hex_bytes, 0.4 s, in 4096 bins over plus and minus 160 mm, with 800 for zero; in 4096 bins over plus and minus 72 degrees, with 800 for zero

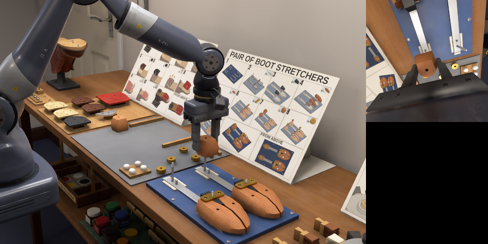R 66 485 1104, 1 100 0, -82 0 -58, 49. Base. Camera 577, 1 36 93, 100 -2 0

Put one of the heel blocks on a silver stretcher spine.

7FF7FE879800800800A5D800800800
